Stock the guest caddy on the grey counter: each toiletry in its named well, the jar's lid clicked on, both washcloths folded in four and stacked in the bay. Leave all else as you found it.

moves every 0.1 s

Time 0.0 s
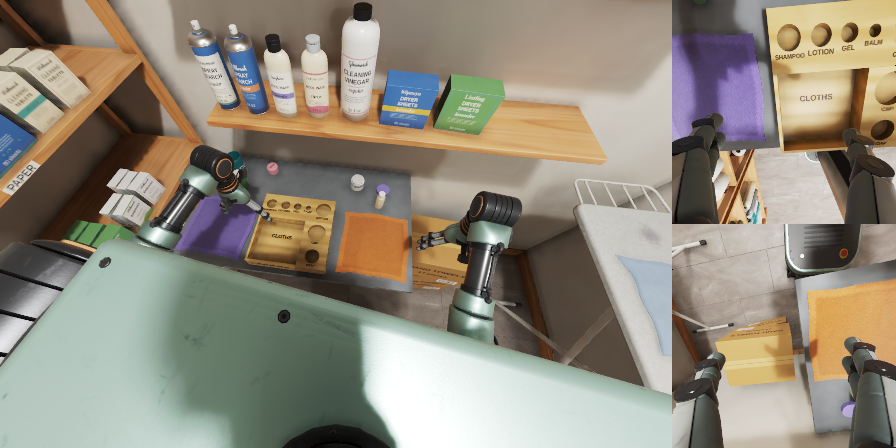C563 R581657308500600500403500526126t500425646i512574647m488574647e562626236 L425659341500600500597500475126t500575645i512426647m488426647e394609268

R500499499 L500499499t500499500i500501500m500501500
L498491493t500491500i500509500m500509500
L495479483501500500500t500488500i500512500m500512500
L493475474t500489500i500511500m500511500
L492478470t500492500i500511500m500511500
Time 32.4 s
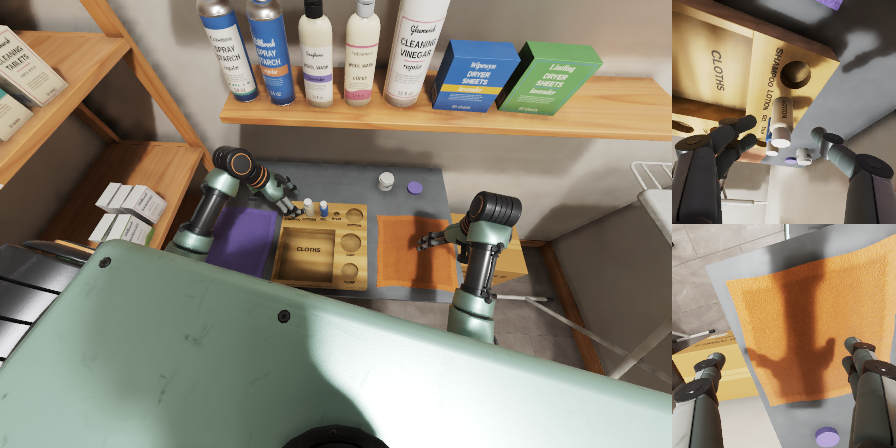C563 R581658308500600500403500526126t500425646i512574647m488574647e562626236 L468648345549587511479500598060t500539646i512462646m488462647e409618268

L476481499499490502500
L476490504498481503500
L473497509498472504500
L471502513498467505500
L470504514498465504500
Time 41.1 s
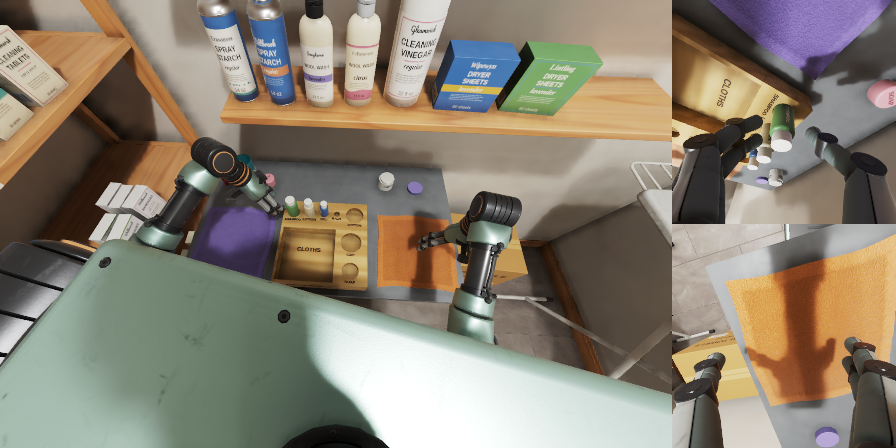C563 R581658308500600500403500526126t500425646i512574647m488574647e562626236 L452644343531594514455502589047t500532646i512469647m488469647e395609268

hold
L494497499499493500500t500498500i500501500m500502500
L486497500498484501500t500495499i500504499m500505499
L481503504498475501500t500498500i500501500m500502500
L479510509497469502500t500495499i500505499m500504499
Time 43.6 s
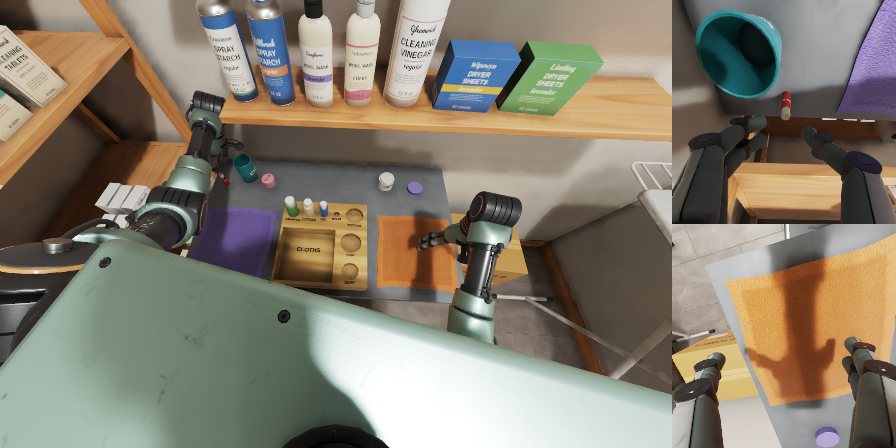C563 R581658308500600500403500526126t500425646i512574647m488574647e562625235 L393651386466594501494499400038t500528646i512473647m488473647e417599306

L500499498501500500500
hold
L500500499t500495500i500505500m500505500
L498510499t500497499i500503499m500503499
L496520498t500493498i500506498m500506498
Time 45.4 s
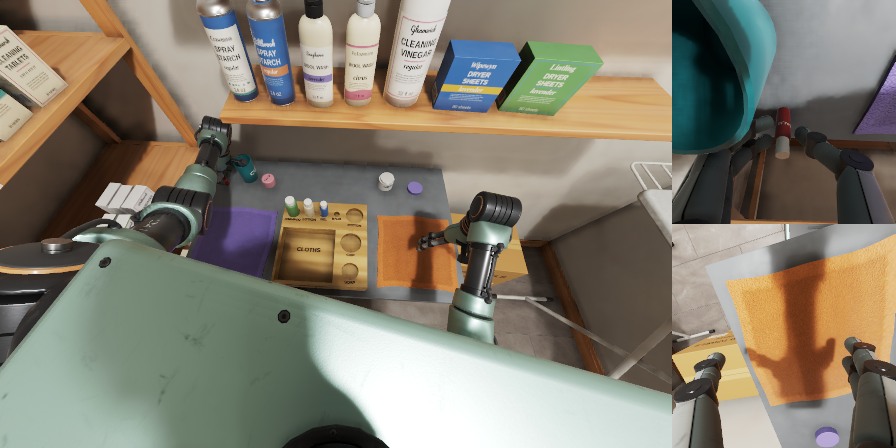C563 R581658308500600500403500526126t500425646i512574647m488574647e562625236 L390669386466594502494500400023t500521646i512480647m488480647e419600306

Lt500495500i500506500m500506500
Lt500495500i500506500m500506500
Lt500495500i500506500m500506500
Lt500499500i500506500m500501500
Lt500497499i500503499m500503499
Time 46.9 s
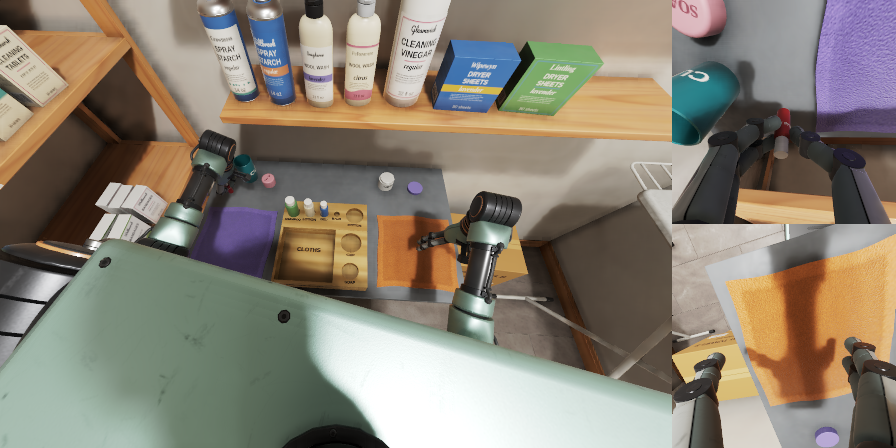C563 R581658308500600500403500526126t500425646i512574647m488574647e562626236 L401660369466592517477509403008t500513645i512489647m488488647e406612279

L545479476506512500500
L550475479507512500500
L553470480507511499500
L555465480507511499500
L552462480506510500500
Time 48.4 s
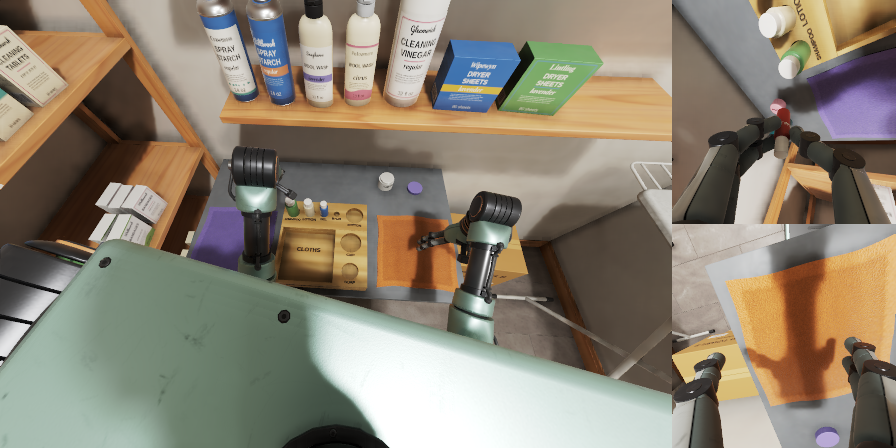C563 R581658308500600500403500526126t500425646i512574647m488574647e562625236 L452625345480584550443532424008t500514645i512489647m488488647e453626255

B501496498
B502488494
B504475489
B506463484
B508453479
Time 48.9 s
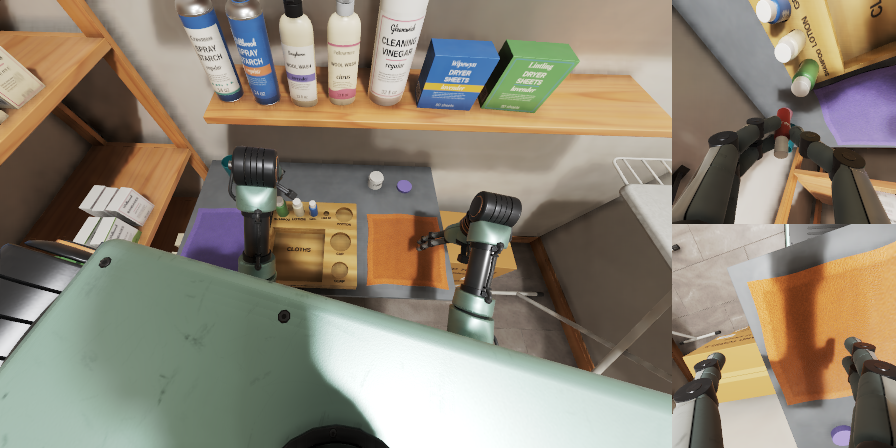C563 R582657308501600500403501526126t500425646i512574647m488574647e564625236 L453625345481584550443532424008t500514645i512489647m488488647e456626255

B509446476
B510439473
B510436471
B509436470
B509439472
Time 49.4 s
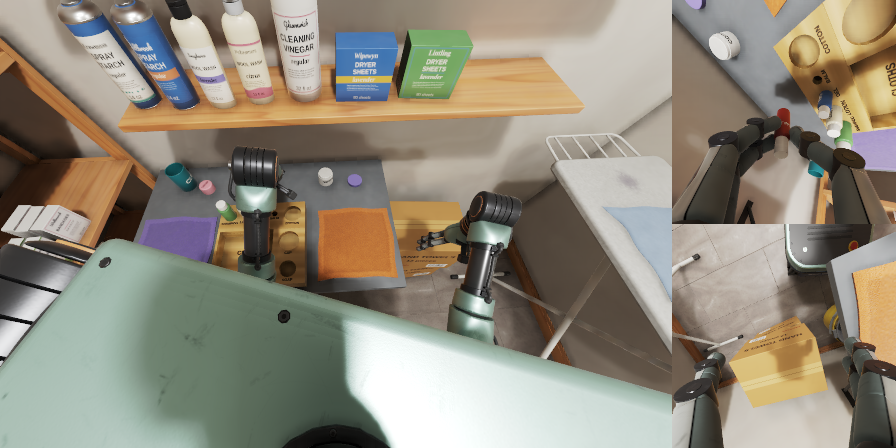C563 R581658308500600500403500526126t500425646i512574647m488574647e565625235 L452625345480584550443532424008t500514645i512489647m488488647e457626255

B509443474
B508450477
B506460482
B505471487
B503483492
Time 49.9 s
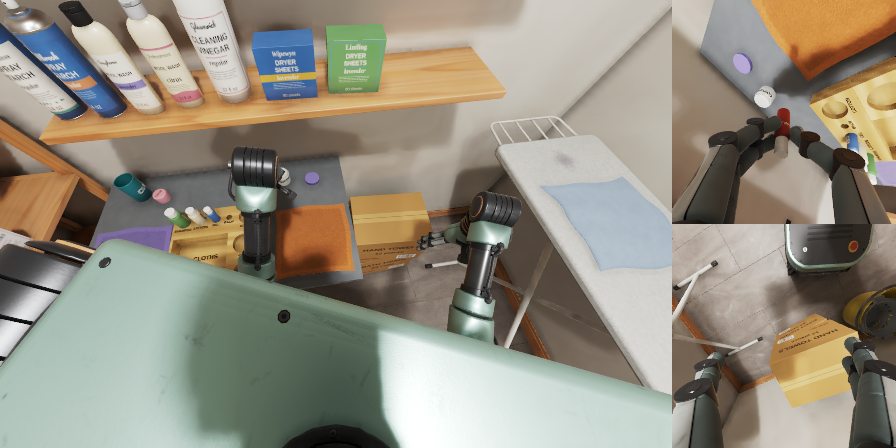C563 R580658308499600500403499526126t500425646i512574647m488574647e560626236 L451625345480584550443532424008t500514645i512489647m488488647e451626256

hold
hold
hold
hold
hold
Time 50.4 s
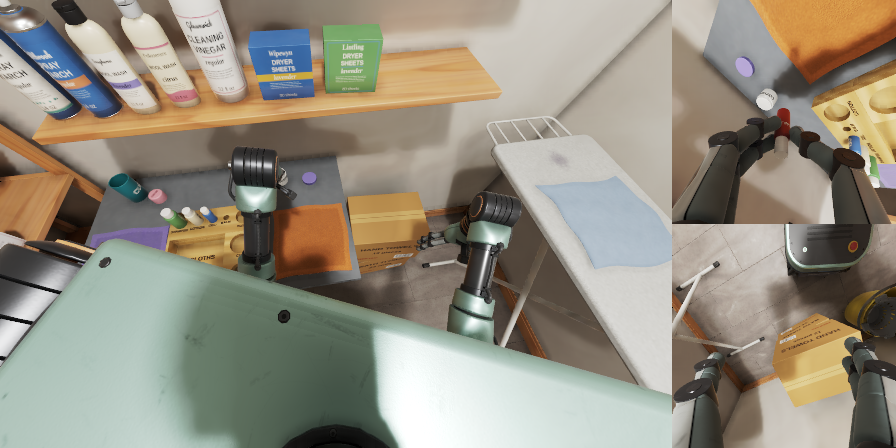C563 R581657308500600500403500526126t500425646i512574647m488574647e562626236 L452625345480584550443532424008t500514645i512489647m488488647e454626255

hold
hold
hold
L488507498498500500500
L476515497495500501500
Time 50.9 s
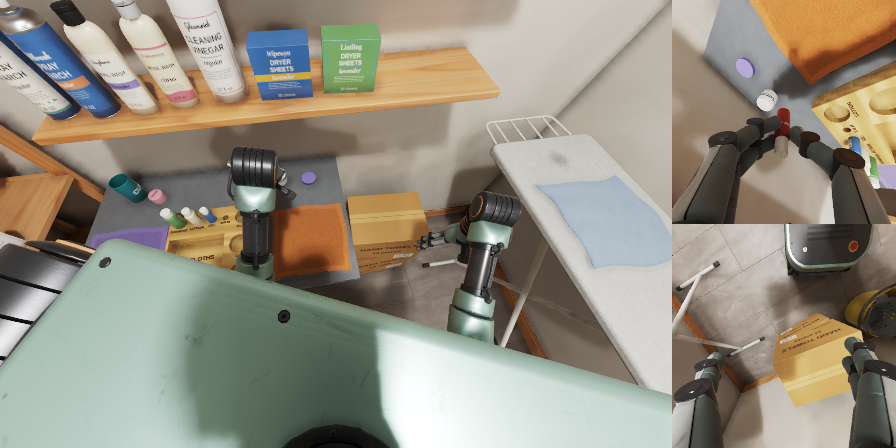C563 R581658309500600500403500526126t500425646i512574647m488574647e562626236 L451625345480584550443532424008t500514645i512489647m488488647e448627256

L467520497493500502500
L463521497492500501500
L462521496492500501500
L459521496491500502500
L457520497491500502500
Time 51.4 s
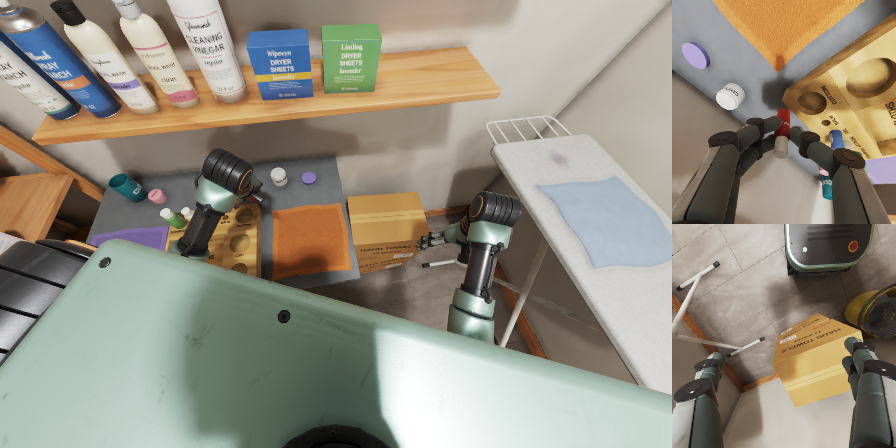C563 R581658308500600500403500526126t500425646i512574647m488574647e562626236 L431638343477590536442518420008t500514645i512489647m488488647e405617260

L453519497490500503500
L450517496490500503500
L453517495491500502500
L464520495494500502500
L479518496496501501500
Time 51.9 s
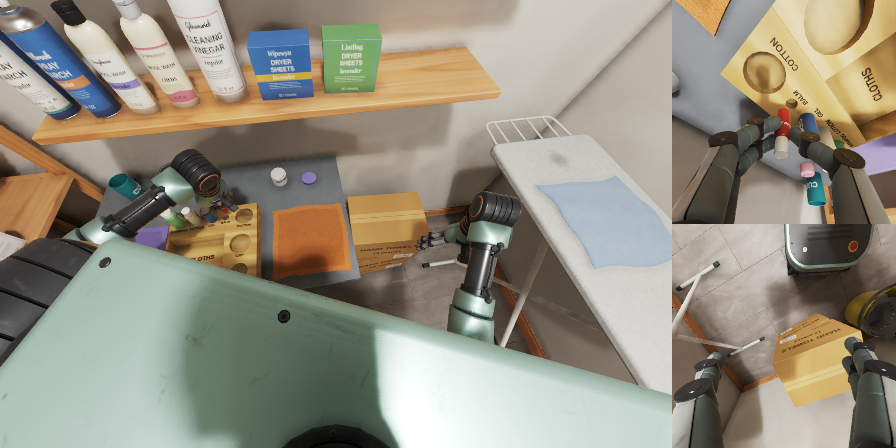C563 R581658308500600500403500526126t500425646i512574647m488574647e562626236 L408648341473594522442502418008t500514645i512489647m488488647e377591263

L492509498
hold
L501499499
hold
L500500498
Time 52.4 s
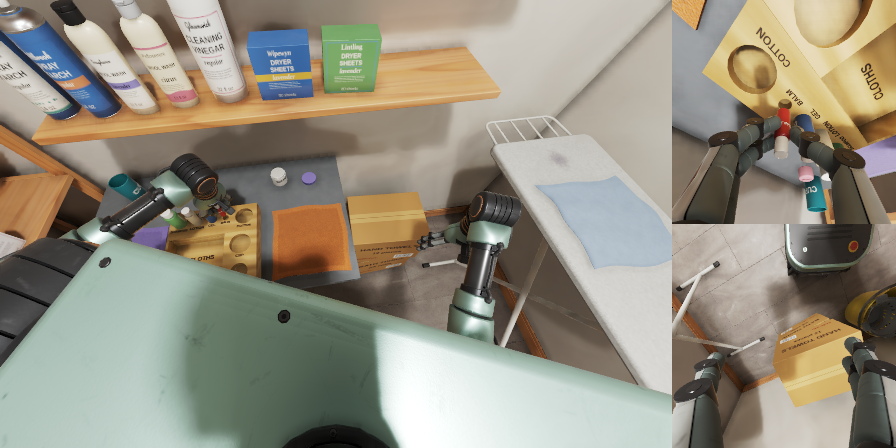C563 R581658308500600500403500526126t500425646i512574647m488574647e562625236 L404652341473594520442500419008t500514645i512489647m488488647e376590263

L500503497500500499500
L500506497500500497500
L500508498
L501509498
L501509499
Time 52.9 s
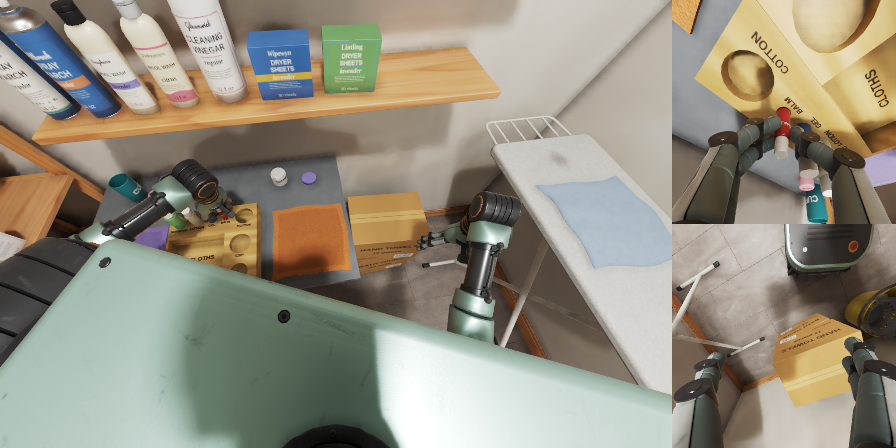C563 R581658309500600500403500526126t500425646i512574647m488574647e562625236 L404657340475595520442502419008t500514645i512489647m488488647e377591261

L500509499
L501509499
L501507499
L500503499
hold
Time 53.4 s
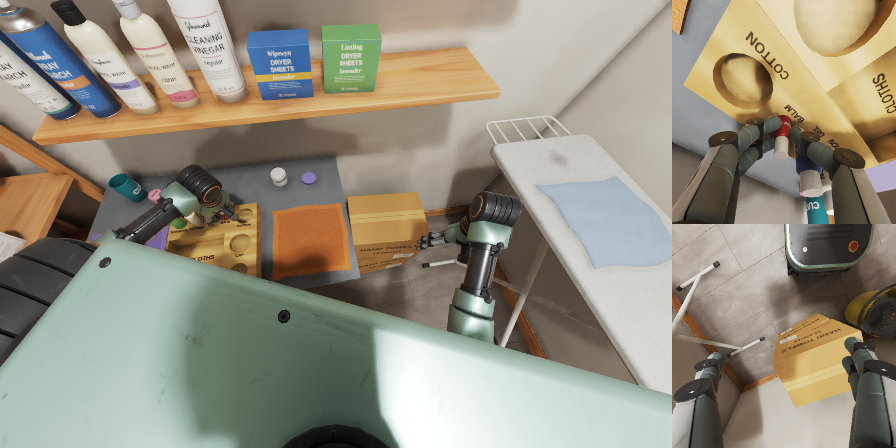C563 R581658309500600500403500526126t500425646i512574647m488574647e562626236 L404660340475595520442502419008t500514645i512489647m488488647e380596259

hold
Lt500491497i500508497m500507498
Lt500496499i500503499m500503499
Lt500501500i500499500m500499500
Lt500502500i500498500m500498500
L500500499t500503500i500497500m500497500
Lt500504500i500496500m500496500
Lt500510500i500488500m500490500
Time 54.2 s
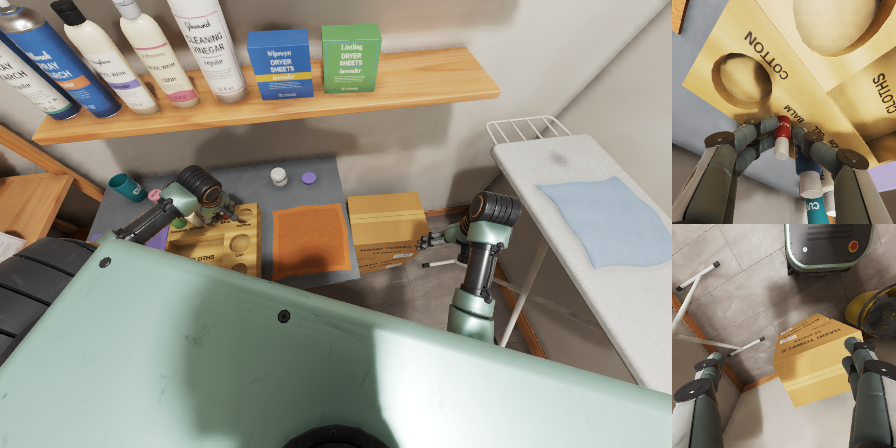C563 R581658309500600500403500526126t500425646i512574647m488574647e562625236 L404661340475595520442502419017t500518646i512485647m488484647e380596259

Lt500517500i500481500m500483500
Lt500523500i500476500m500477500
Lt500523500i500476500m500476500
Li500483499m500483499
hold
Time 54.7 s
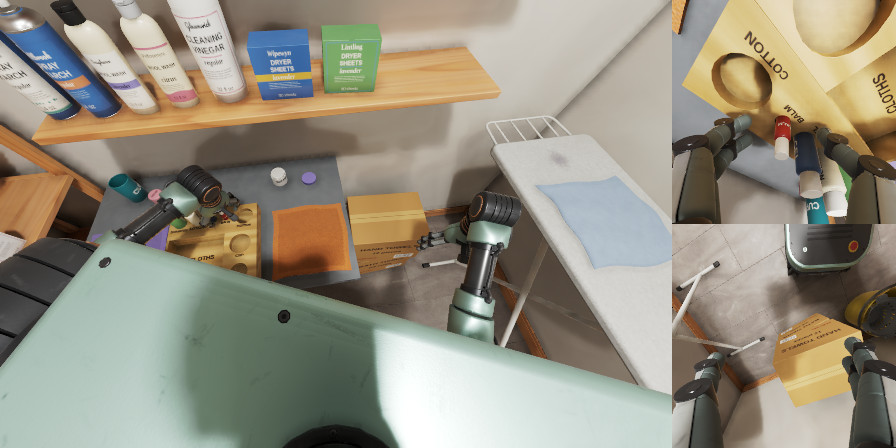C563 R581658309500600500403500526126t500425646i512574647m488574647e562625236 L404661340475595520442502419074t500546646i512455647m488455647e380596259

hold
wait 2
L501498499
L501497499
L505489495
L511479491
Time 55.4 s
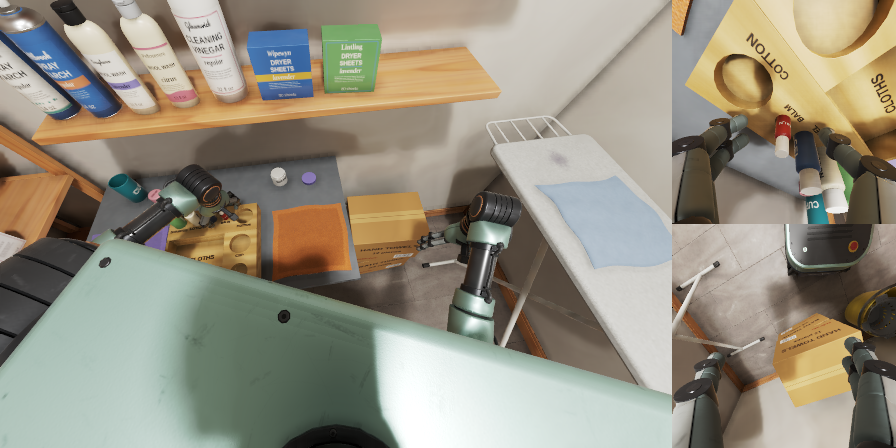C563 R581658308500600500403500526126t500425646i512574647m488574647e562625236 L405659339475595520441502419078t500548646i512453646m488453646e379595259

L517472487
L520469485
L523477495500501500500
L525489509500503500500
L527501520500504499500
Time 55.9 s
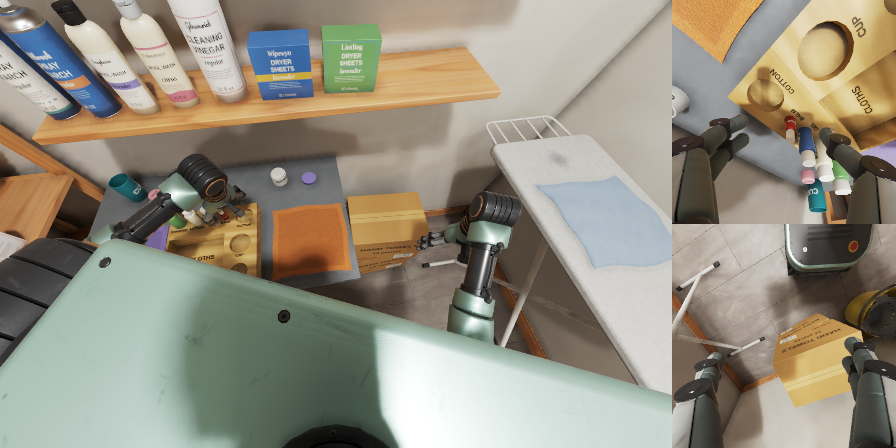C563 R581658309500600500403500526126t500425646i512574647m488574647e562626236 L414647336476595521441502420078t500548646i512453646m488453646e383599262

L528510527501505499500
L529515529501505499500
L535520531500506498500
L541525534499506497500
L543525534498506496500
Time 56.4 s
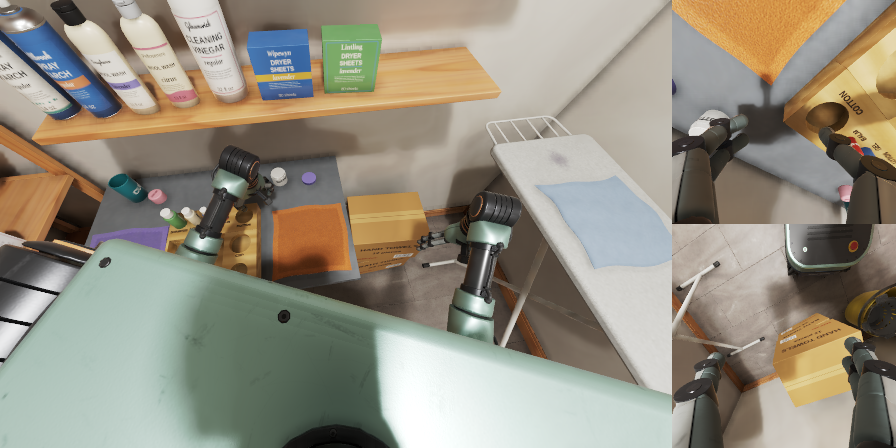C563 R581658309500600500403500526126t500425646i512574647m488574647e562625236 L433657354482596522432504426078t500548646i512453646m488453646e418621269

L541522532497506496500
L539518533496507497500
L534514534495507498500
L522510533496505499500
L510506530497504500500
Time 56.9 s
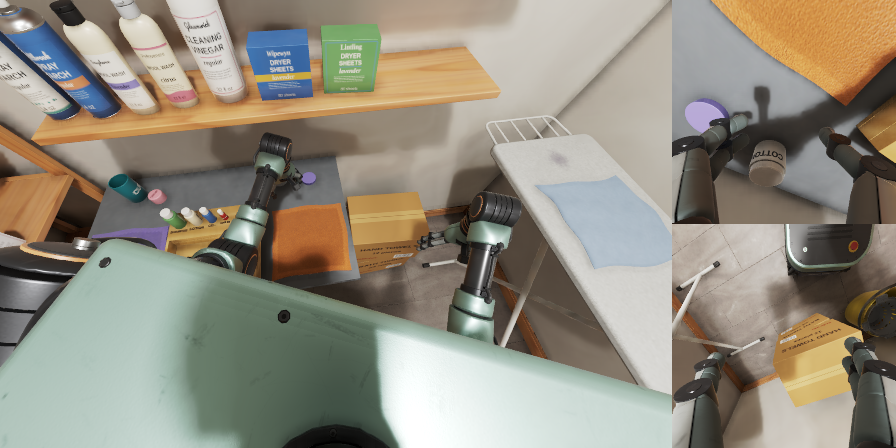C563 R581658308500600500403500526126t500425646i512574647m488574647e562626236 L451666371489598515425502434078t500548646i512453646m488453646e441619287

L502503518
L500500506500501500500
hold
hold
L492501508t500497499i500504500m500504500
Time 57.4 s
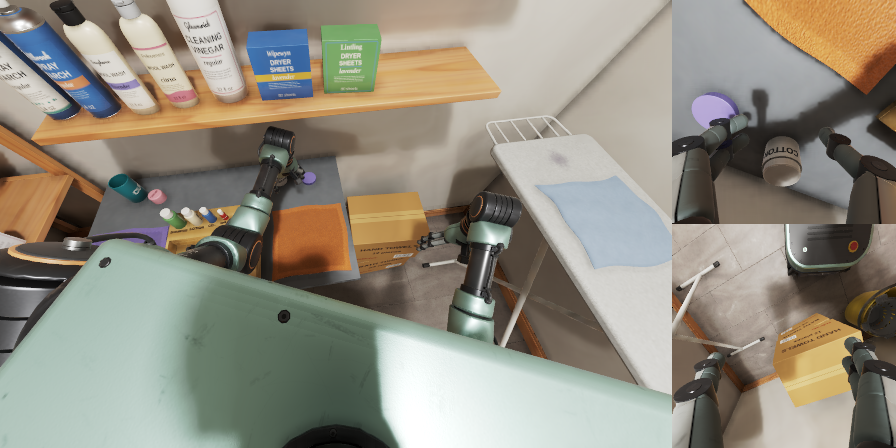C563 R581658308500600500403500526126t500425646i512574647m488574647e562626236 L453668377488598514423500436078t500548646i512453646m488453646e443616292

L484503517i500502500m500502500
L480504521t500494499i500505500m500505500
L481504521500500499500t500499500i500501500m500501500
L482503520t500495500i500505500m500505500
L485502516t500500501i500501500m500501500
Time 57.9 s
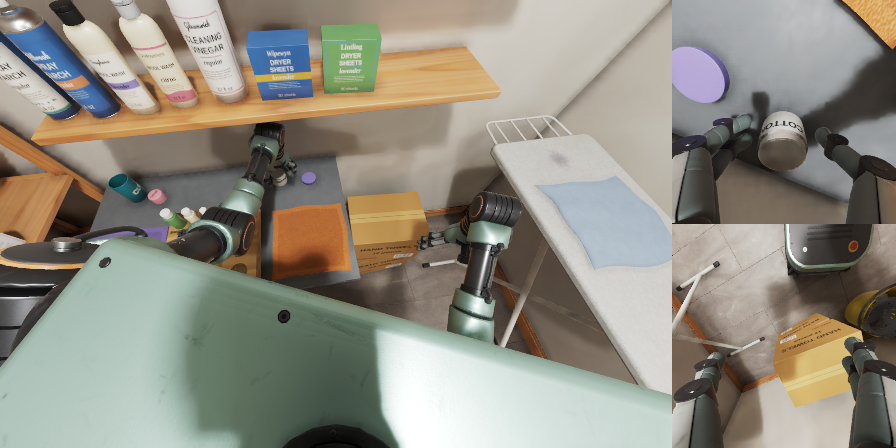C563 R581658308500600500403500526126t500425646i512574647m488574647e562625236 L444670388489599513423500436069t500543645i512457646m488457646e439609301

L490501510t500495500i500503500m500503500
Lt500501500i500500501m500500501
Lm500500501
Lm500499500
Lt500495500i500504499m500504499
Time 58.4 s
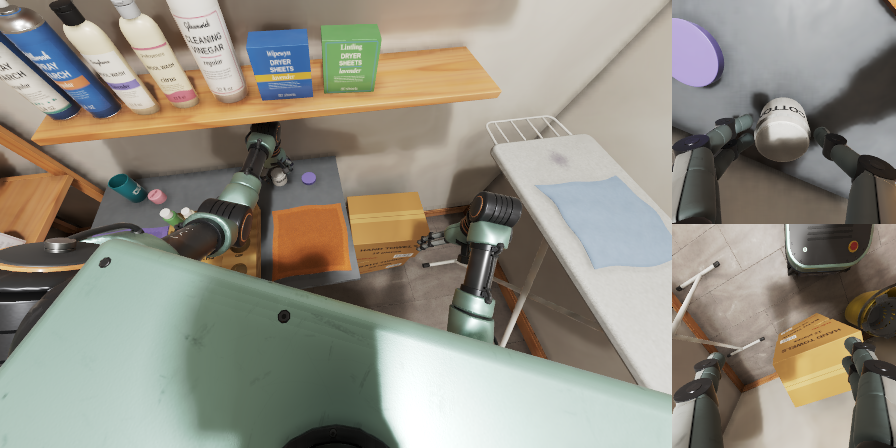C563 R581658308500600500403500526126t500425646i512574647m488574647e562626236 L441671391489598514423500436067t500542645i512458647m488458647e438607304

Lt500495500m500505499
Lt500495500i500505500m500505500
Lt500495500i500505500m500505500
Lt500495500i500505500m500505500
Lt500495500i500505500m500505500
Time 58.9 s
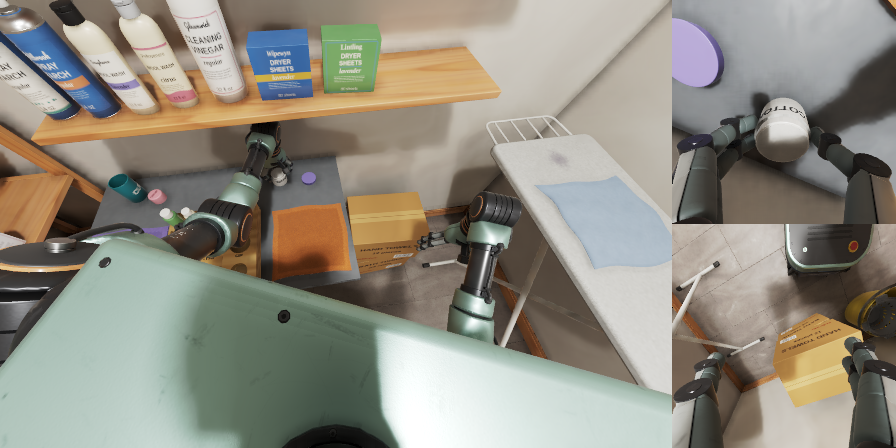C563 R581658308500600500403500526126t500425646i512574647m488574647e562626236 L441671391489598514423500436053t500535646i512465647m488465646e438607304

Lt500501500i500501500m500501500
Lt500496500i500503500m500502500
Lt500491498i500506499m500505499
Lt500487498i500508499m500508499
L500497497i500509499
L500490489500499500500i500510499m500510499
L499485478500498500500
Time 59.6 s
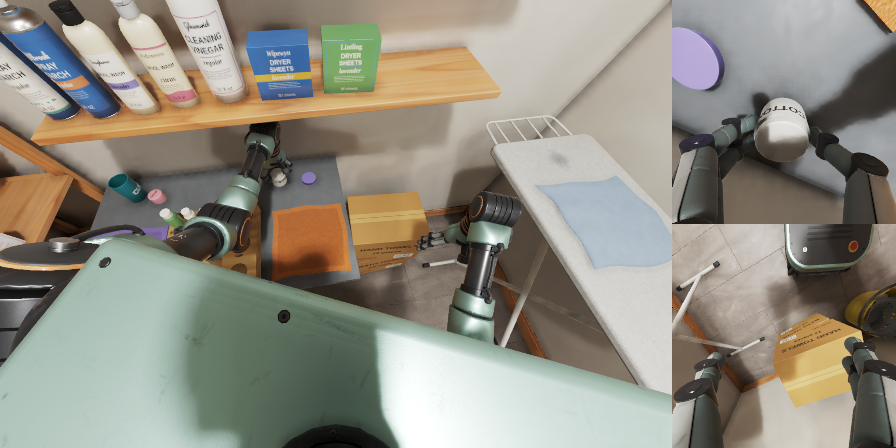C563 R581658308500600500403500526126t500425646i512574647m488574647e562625235 L441668388489598514424500435051t500533646i512465647m488466647e437609301

L500490463500497500500i500510498
L502497451
L505496446500500500500
L508490447500503500500
L505483451500506500500
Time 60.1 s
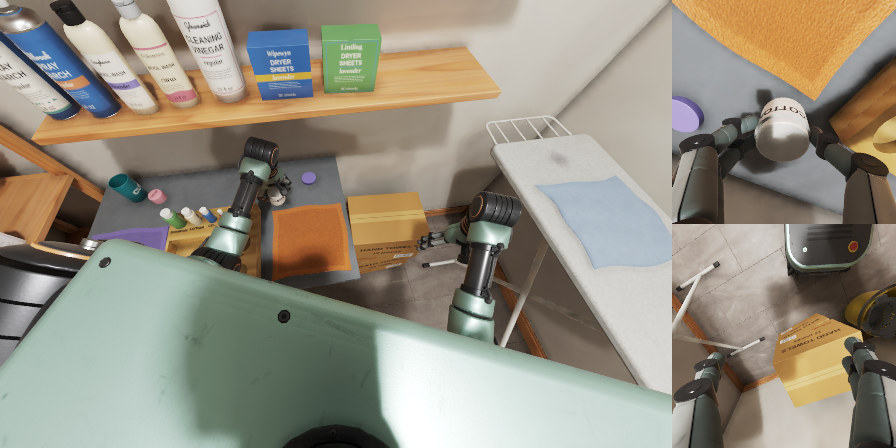C563 R581658308500600500403500526126t500425646i512574647m488574647e562626236 L443665365489598514424501435051t500534646i512466647m488466647e431621280

L498477456499507500500
L483474463
L470475471
L459479477500499500500
L456485483500497500500
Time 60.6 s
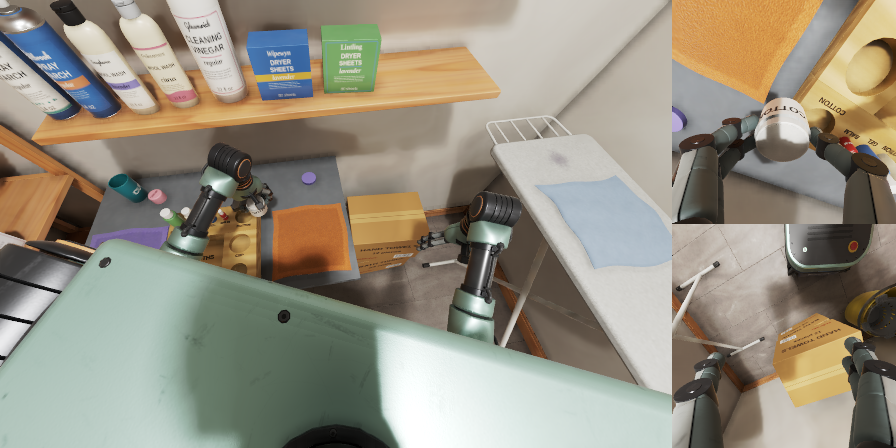C563 R581658308500600500403500526126t500425646i512574647m488574647e562626236 L430652345489598515421501439051t500534646i512466647m488466647e407617267

L461494489499497500500
L470504493499497500500
L481506495
hold
hold
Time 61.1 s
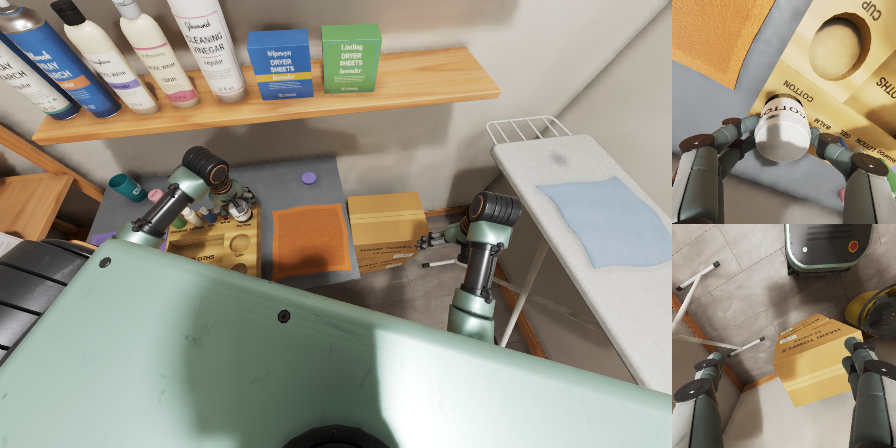C563 R581658308500600500403500526126t500425646i512574647m488574647e562625236 L419654342489598513423500436051t500534646i512466647m488467647e387603265

hold
L500504500
L499510500
L499511500
L500508500
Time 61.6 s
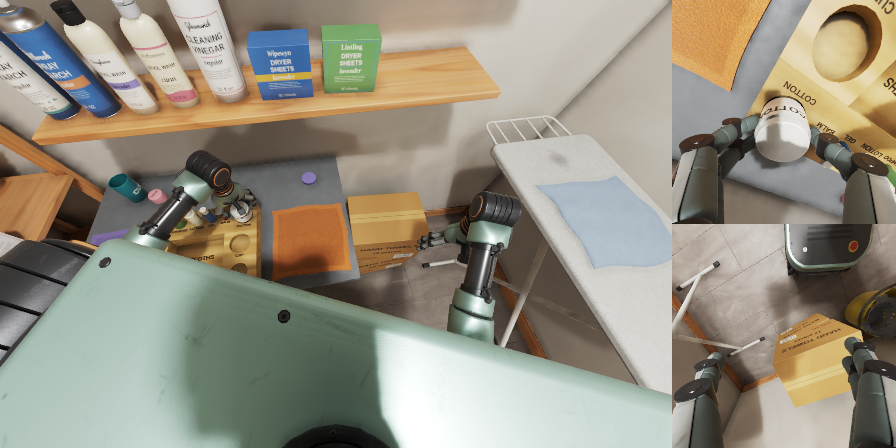C563 R581658308500600500403500526126t500425646i512574647m488574647e562625236 L419658343489598513423500437051t500534646i512466647m488467647e389605264

L500508499
L500508499
L500507499
L501507499
hold
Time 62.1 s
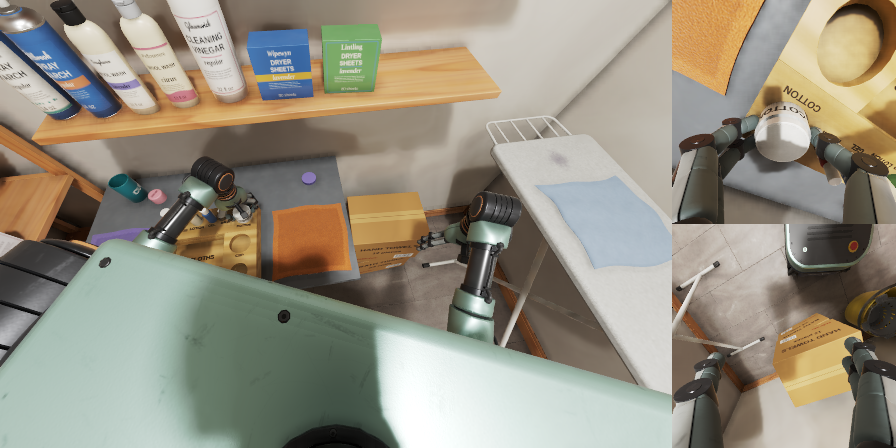C563 R581658308500600500403500526126t500425646i512574647m488574647e562625236 L419662343489598513423500437051t500534646i512466647m488467647e392608263

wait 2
L500499499t500491498i500507499m500506499
Lt500497500i500502500m500502500
L500500499t500501500i500499500m500499500
Lt500502500i500498500m500498500
Lt500503500i500497500m500497500
Lt500504500i500496500m500496500
Lt500512500i500489500m500489500
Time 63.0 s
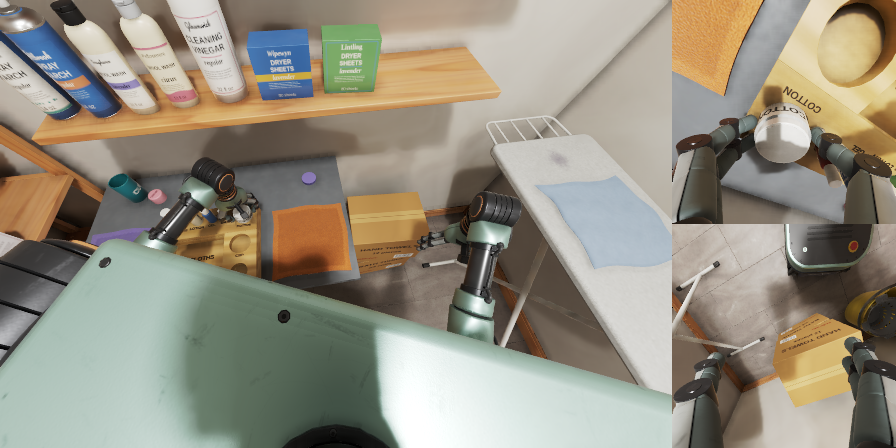C563 R581658308500600500403500526126t500425646i512574647m488574647e562625236 L419663343489598513423500437059t500538646i512462647m488462647e392608262

Li500486500
Li500487500
Li500495500
Li500501500
L500498499i500503500
L501496498
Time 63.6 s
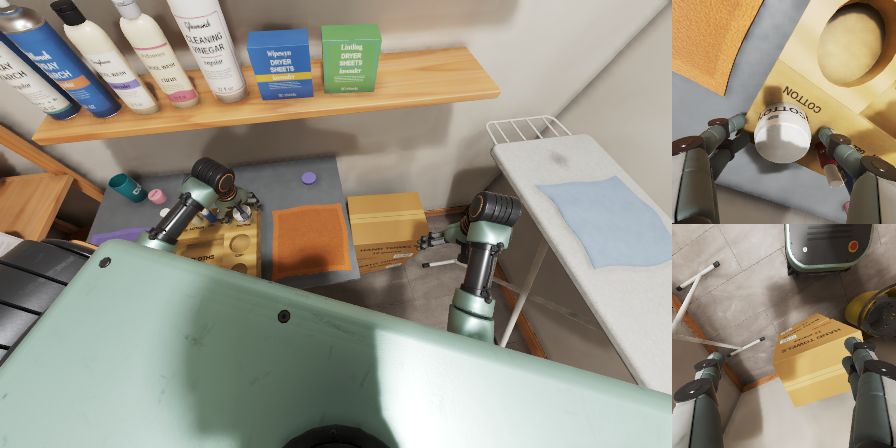C563 R581658308500600500403500526126t500425646i512574647m488574647e562625236 L418663343489598513423500437079t500548646i512451647m488454647e392608262

L505487493
L510478488i500501500
L514471483
L517469481
L521479492500502499500
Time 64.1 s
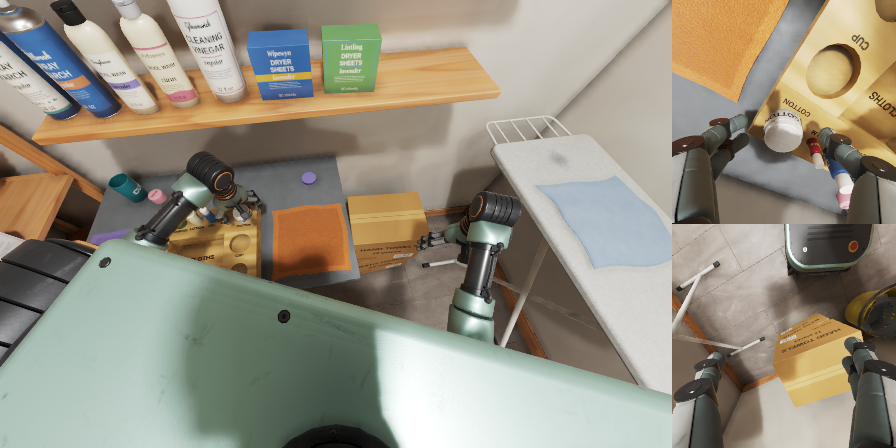C563 R581658308500600500403500526126t500425646i512574647m488574647e562626236 L424651336489598514423500437078t500548646i512453647m488454647e388605262

L526492507501504499500
L531505521501506498500
L535513529501507498500
L537518532501507498500
L536520532501506498500
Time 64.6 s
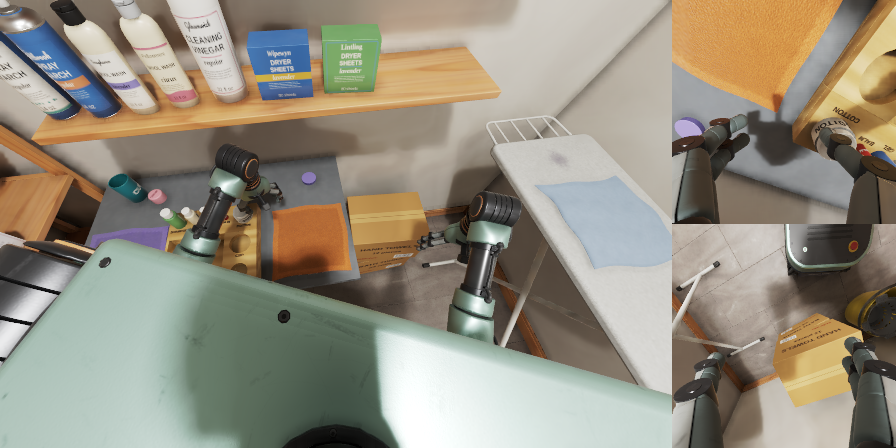C563 R581658308500600500403500526126t500425646i512574647m488574647e562625236 L441654348494599516416504445078t500548646i512453647m488454647e417621268

L537521533501505498500
L539522534501505498500
L542519533500505498500
L543514531500505499500
L544507529500505501500
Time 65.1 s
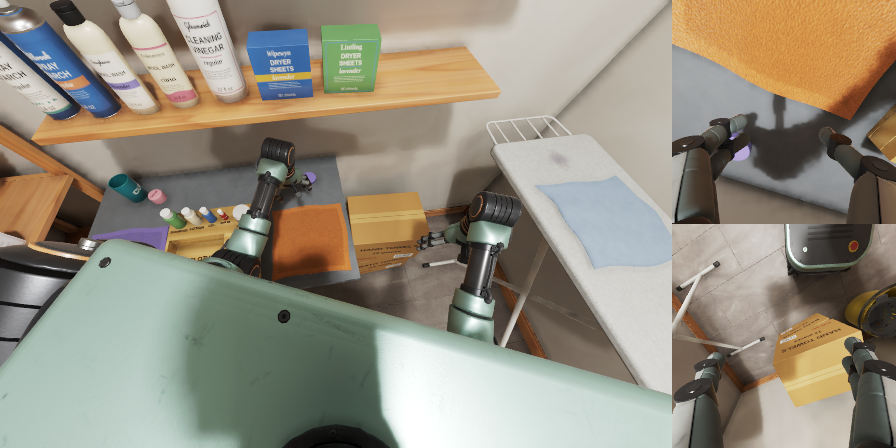C563 R581658308500600500403500526126t500425646i512574647m488574647e562626236 L462665366499599515412506453078t500548646i512453647m488454647e444621281

L541503527499504502500
L531502526499503502500
L520503524500503501500
L508502514
hold
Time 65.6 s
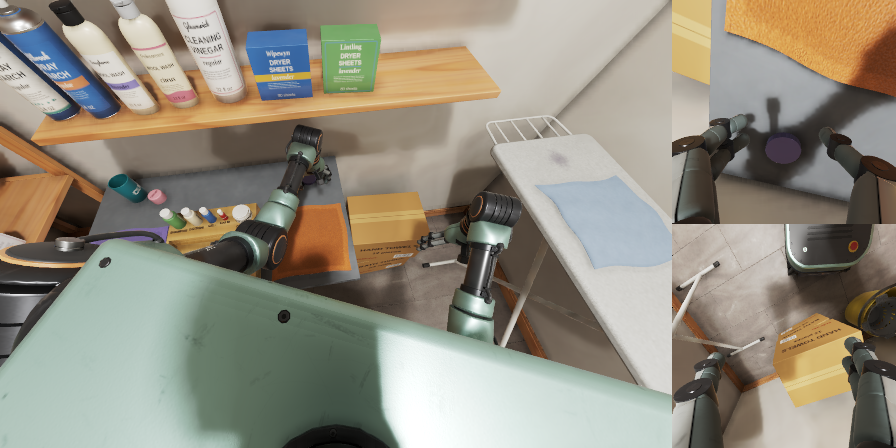C563 R581658308500600500403500526126t500425646i512574647m488574647e561625236 L477667379497599514409503459078t500548646i512453647m488454647e457613294

L499499499500500500500
hold
hold
L495505508t500497500i500504500m500504500
L490511516t500496500i500505500m500505500
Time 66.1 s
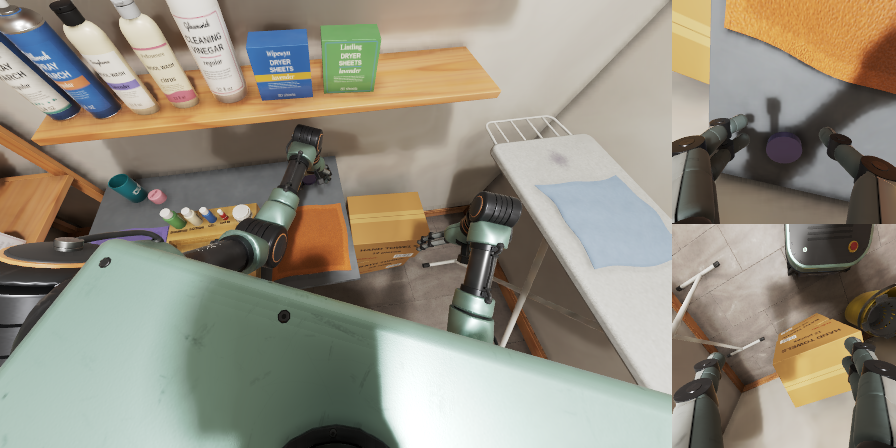C563 R581658308500600500403500526126t500425646i512574647m488574647e561626236 L476668380497599514409503459077t500548646i512453647m488454647e457612296

L488513521
L489513522t500497500i500503500
L490512521t500500499
L492510517t500496500i500504500m500504500
L494505509t500498500i500502500m500502500
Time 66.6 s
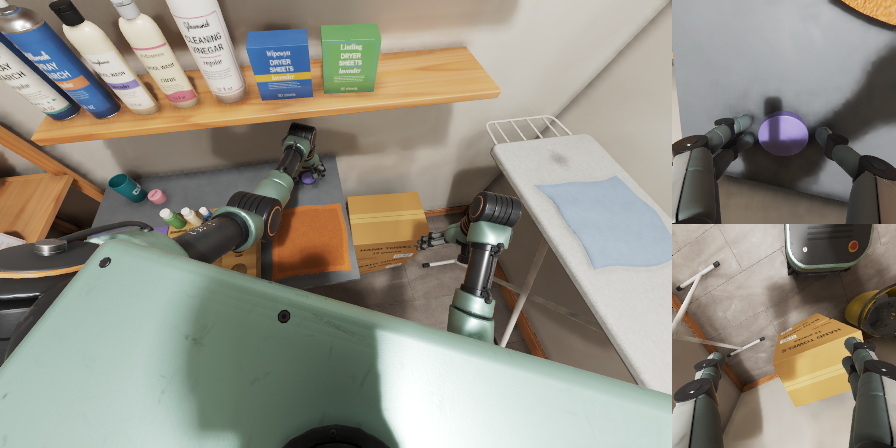C563 R581658308500600500403500526126t500425646i512574647m488574647e562626236 L471676392497599513409503459068t500544645i512458647m488459647e455603307

L498501502t500499500i500501500m500499500
Li500499500m500498500
hold
Lt500496500i500504500m500504500
Lt500495500i500505500m500505500
hold
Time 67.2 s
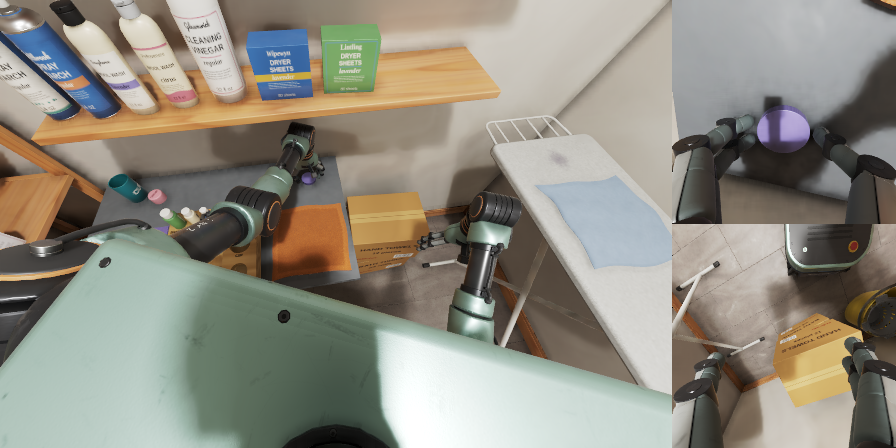C563 R581658308500600500403500526126t500425646i512574647m488574647e562626236 L470676393497599514409503459063t500540645i512460647m488461647e455602308

Lt500495500i500505500m500505500
Lt500495500i500505500m500505500
Lt500495500i500505500m500505500
Lt500495500i500505500m500505500
Lt500501500i500505500m500500499
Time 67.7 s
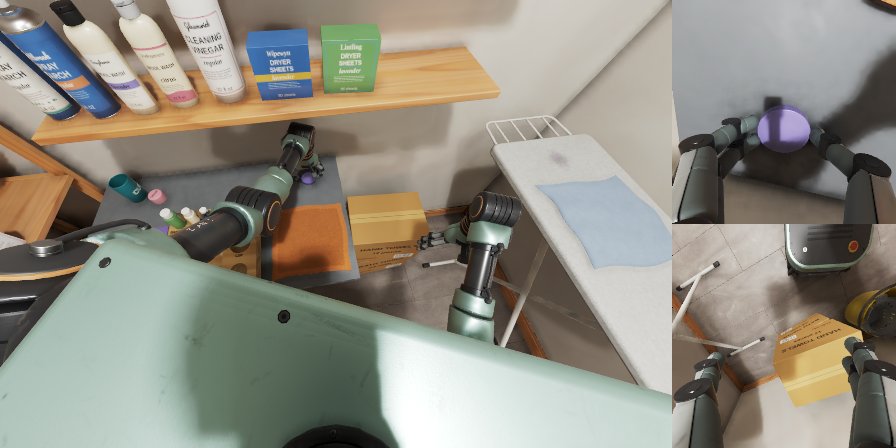C563 R581658308500600500403500526126t500425646i512574647m488574647e562626236 L470676393497599514409503459054t500537646i512466647m488466647e455602308

Lt500501500i500501500
Lt500495499i500502499m500504499
Lt500490498i500505499m500507499
Lt500487498i500508499m500510499
L499498497
L494491491500498500500
L488483482500495500500i500508499
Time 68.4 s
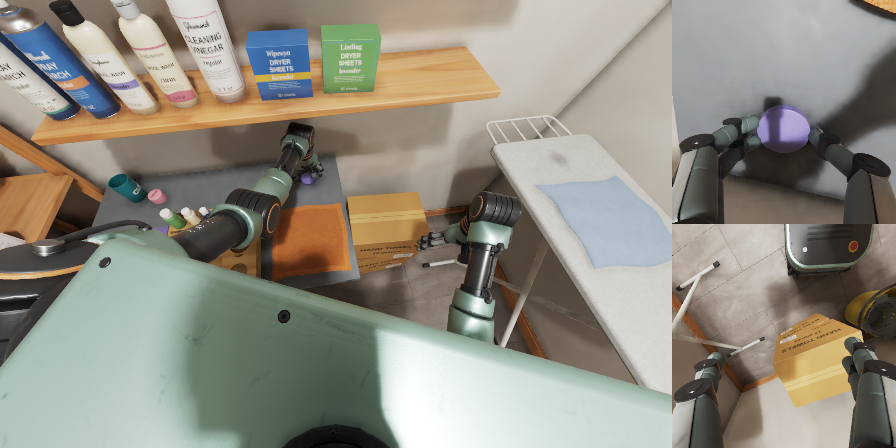C563 R581658308500600500403500526126t500425646i512574647m488574647e561625235 L469675391497599514409503458051t500535645i512466646m488467646e453604306

L480485469500493500500
L474491459500491500500
L473491451500491500500
L475487447500492500500
L478481450
